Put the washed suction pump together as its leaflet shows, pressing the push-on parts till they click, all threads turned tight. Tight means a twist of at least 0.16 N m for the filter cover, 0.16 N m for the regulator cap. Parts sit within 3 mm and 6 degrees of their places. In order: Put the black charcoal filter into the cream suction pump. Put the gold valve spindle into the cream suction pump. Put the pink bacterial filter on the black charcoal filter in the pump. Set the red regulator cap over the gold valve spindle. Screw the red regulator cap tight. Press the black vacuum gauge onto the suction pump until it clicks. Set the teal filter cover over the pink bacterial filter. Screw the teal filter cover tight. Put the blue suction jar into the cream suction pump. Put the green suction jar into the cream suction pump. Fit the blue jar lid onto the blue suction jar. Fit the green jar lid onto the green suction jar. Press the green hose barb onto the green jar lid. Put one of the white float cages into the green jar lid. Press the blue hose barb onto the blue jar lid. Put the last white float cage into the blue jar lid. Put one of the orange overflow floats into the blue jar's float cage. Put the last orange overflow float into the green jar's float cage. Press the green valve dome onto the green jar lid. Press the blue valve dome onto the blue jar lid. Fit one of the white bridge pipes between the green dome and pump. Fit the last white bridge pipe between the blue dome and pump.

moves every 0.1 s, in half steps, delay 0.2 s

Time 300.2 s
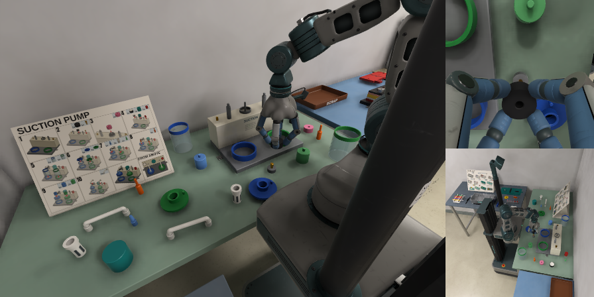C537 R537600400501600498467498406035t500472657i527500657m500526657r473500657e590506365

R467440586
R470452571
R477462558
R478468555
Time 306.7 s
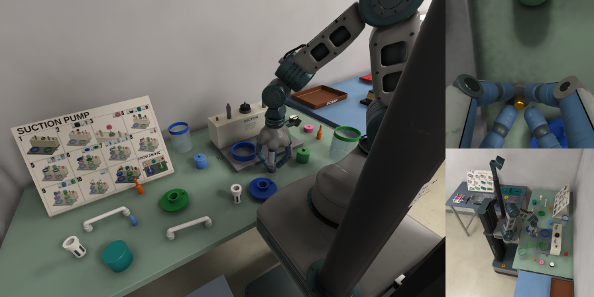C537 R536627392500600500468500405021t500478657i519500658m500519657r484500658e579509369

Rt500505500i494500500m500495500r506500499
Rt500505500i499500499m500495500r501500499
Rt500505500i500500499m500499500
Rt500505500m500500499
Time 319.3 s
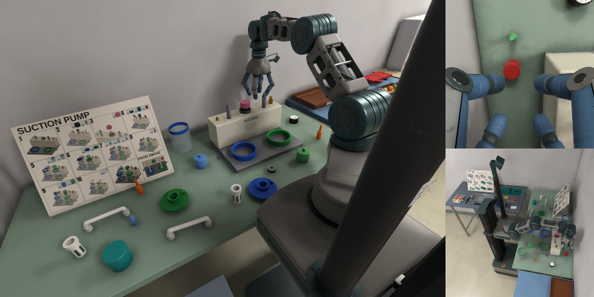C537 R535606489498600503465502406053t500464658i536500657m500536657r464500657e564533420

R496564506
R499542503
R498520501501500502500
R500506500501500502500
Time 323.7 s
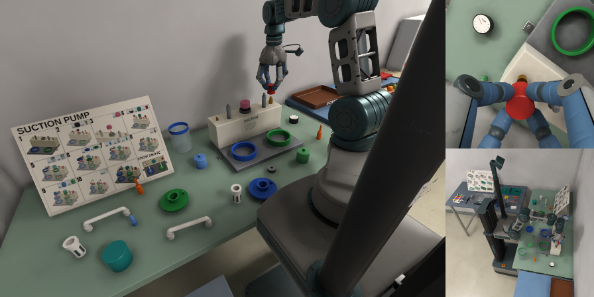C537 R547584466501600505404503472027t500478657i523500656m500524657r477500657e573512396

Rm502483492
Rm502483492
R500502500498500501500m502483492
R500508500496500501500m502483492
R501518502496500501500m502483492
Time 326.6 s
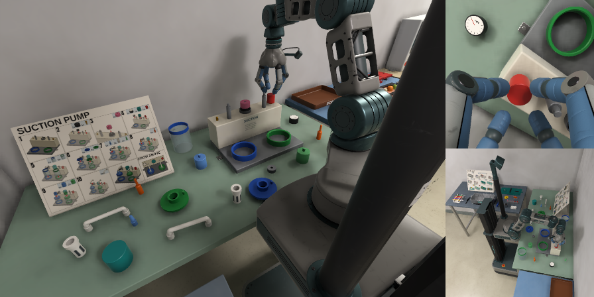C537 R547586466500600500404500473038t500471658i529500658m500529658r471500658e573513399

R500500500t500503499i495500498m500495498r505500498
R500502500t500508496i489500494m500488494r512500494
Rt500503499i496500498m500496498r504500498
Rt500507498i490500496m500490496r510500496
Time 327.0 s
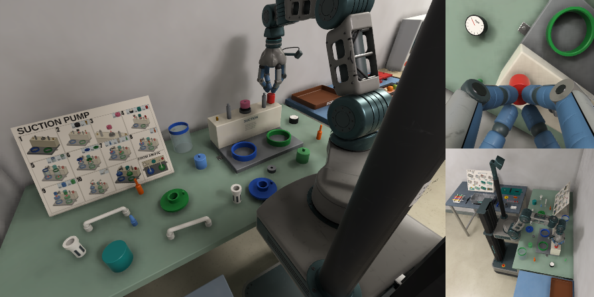C537 R547586466500600500404500473012t500484657i516500657m500515657r485500657e573513399

Rt500506498i491500496m500491496r509500496
Rt500499500i499500500m500499500r501500500
Rt500498501i502500501m500502501r498500501
R500508500t500501500i500500501m500499500r501500500
R500524500t500501500i499500500m500499500r501500500
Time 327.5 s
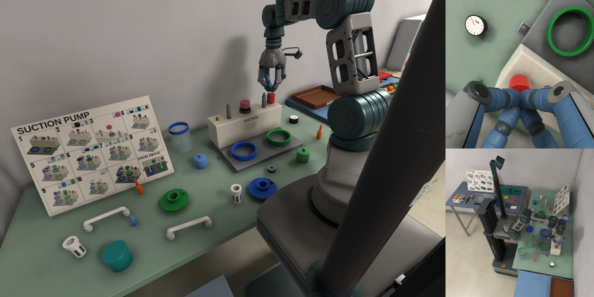C537 R547586466500600500404500473005t500487656i512500656m500512656r489500656e573513399

R500526500500526500500t500506497i491500495m500491495r509500495
R500514500500572500500t500500501i499500500m500500501r499500500
R500510500500604500500t500504498i493500496m500493496r507500496
R498510501500614500500t500509495i485500492m500485492r515500492
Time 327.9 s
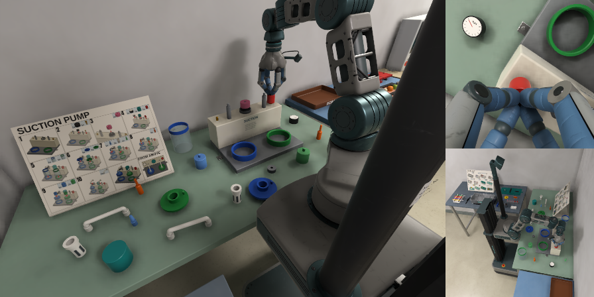C537 R547589466500600500401500487003t500489656i511500655m500511655r489500655e572513399

R498510501500616500500t500512493i481500488m500481488r519500488e498500501
R498510501500616500500t500511494i482500489m500482489r518500489e498500501
R500508500500616500500e494498500
R498508501498616501500
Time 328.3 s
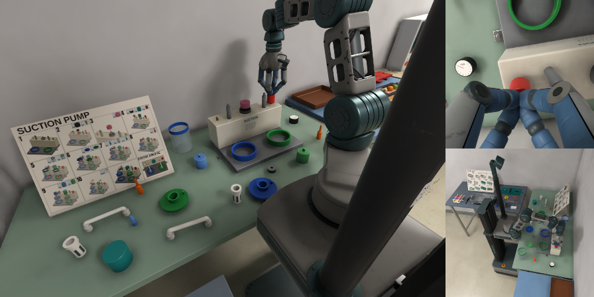C537 R547589466500600500425500566001t500490655i510500655m500510655r490500655e571512399

R498508501501616502500
R498508501500616500500
R499508503500616500500
R501508502500616500500
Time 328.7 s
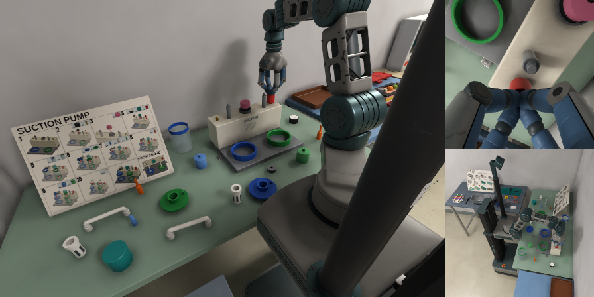C537 R547589466500600500501500600001t500490655i510500655m500510655r490500655e569511399

R501508502500618500500
R501508502500618500500
R501508502500616500500e494500500
R501508502500616500500
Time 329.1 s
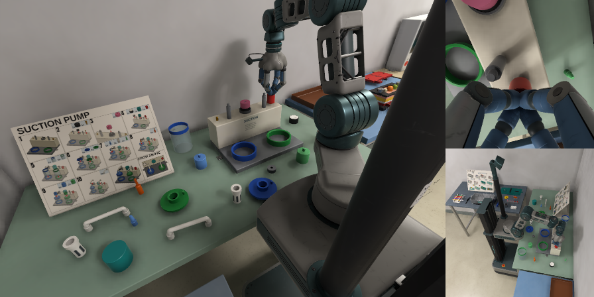C537 R547589466500600500577500564001t500490655i510500655m500510655r490500655e567510398

R501508502500616500500
R500508500500616500500
R500508500500616500500
R500508500499618498500
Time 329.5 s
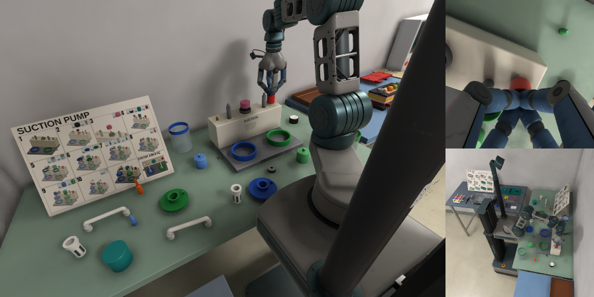C537 R547589466500600500599500483001t500490655i510500655m500510655r490500655e565510397

R500502500499592498500
R502492499500544500500
R503488501500486500500
R500490500500430500500e516502503
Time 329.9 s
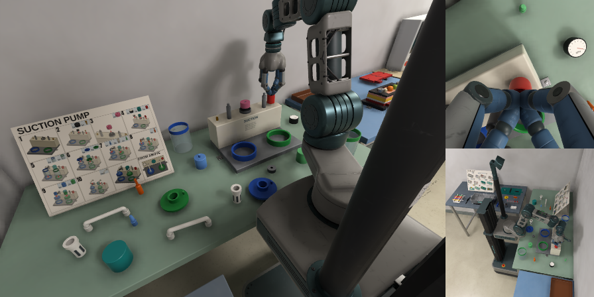C537 R547589466500600500563500422001t500490655i510500655m500510655r490500655e562509397

R500498500500396500500
R503500501500386500500
R500500500500384500500
R497500499500384500500
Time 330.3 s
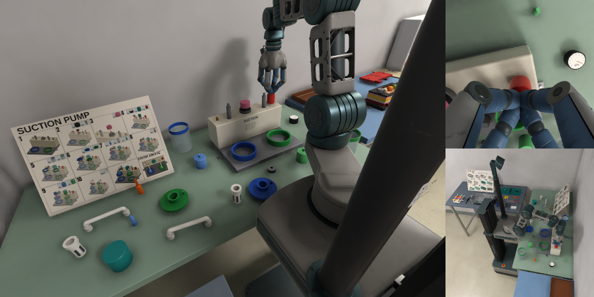C537 R547588466500600500594500467001t500490655i510500655m500510655r490500655e565510397

R500500500500384500500
R500500500500384500500t500505498i490500495m500491495r509500495
R500500500498386501500t500499501i499500500m500501500r499500500
R500500500498386501500t500498500i501500500m500501500
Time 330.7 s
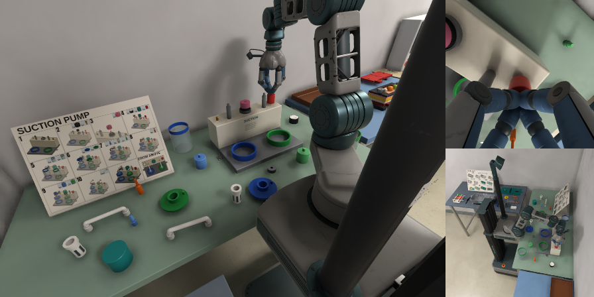C537 R547588466500600500586500551001t500490655i510500655m500510655r490500655e567510397

R500500500500384500500t500499500e516506505
R500500500500384500500r501500500
R502500499500384500500
R500500500500384500500t500503499i495500498m500495498r505500498
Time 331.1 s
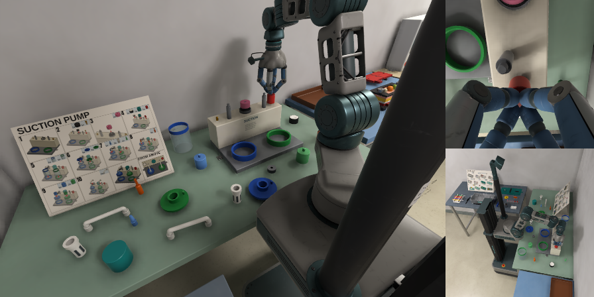C537 R547588466500600500517500599006t500487656i512500656m500512656r488500656e570511398

R500500500500386500500t500509496i487500493m500487493r513500493
R500500500500386500500t500509495i486500492m500486492r514500492
R500500500500384500500t500502499i496500498m500496498r504500498
R500500500500384500500t500499500i501500500m500501500r499500500
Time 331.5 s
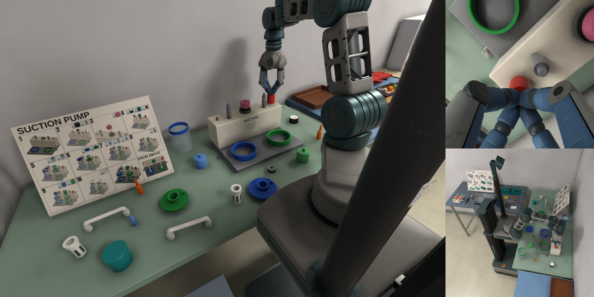C537 R547588466500600500436500577002t500489656i510500655m500511655r490500655e571512399

R500500500500386500500
R500500500500386500500
R500500500500384500500t500501500m500498500
R500500500500384500500e509508503
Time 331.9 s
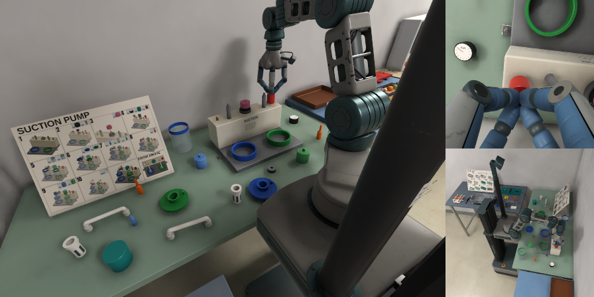C537 R547588466500600500400500500006t500488656i512500656m500513656r488500656e573513399

R500500500500384500500i498500500r502500500
R500500500500384500500m500498499
R498500501500384500500
R500500500500386500500r502500499
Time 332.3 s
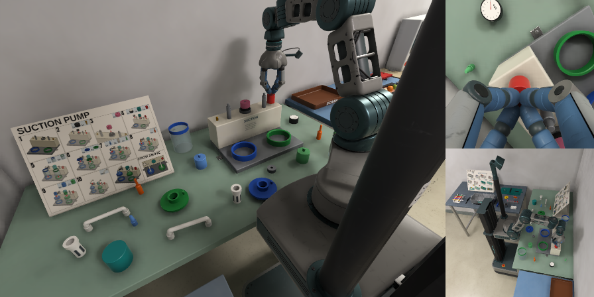C537 R547588466500600500436500423005t500488656i512500656m500512656r488500656e574514400

R502500499500412500500i498500499
R500500500500456500500
hold
R500500500
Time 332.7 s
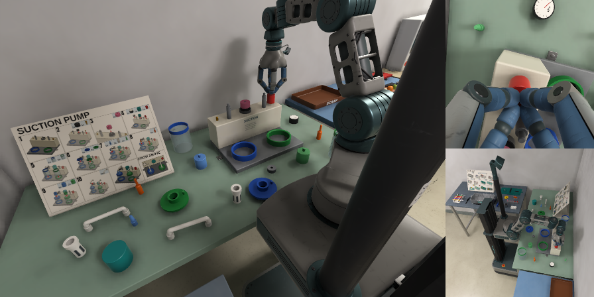C537 R547588466500600500502500400005t500487656i512500656m500512656r488500656e574515400

hold
R500504500
R500514500
R500518500500526500500
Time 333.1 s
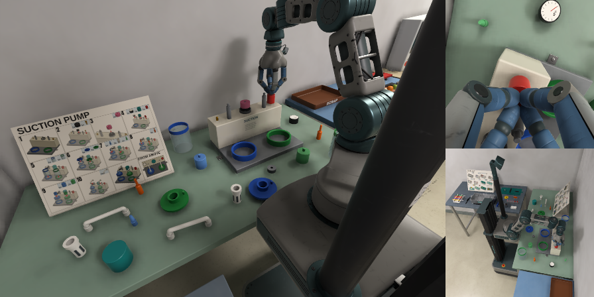C537 R547588466500600500504500400005t500487656i512500656m500512656r488500656e574515400

R500510500500572500500
R500510500500604500500t500506497i491500495m500491495r509500495e500500500
R500510500500616500500t500511494i483500490m500483490r517500490e500502500
R501510497500618500500t500512494i481500489m500481489r519500489
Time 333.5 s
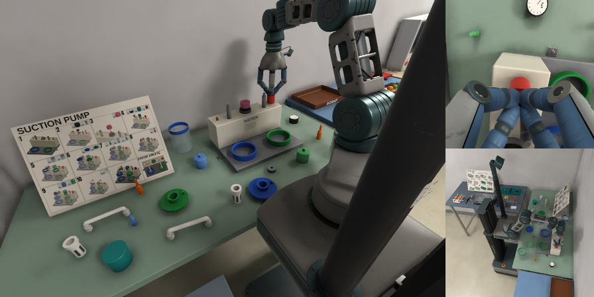C537 R547589466500600501460500408004t500488656i511500656m500511656r489500656e574515400

R499508498498618501500t500511494
R500508500498618501500
R500508500498616501500
R500508500498616501500r517500489
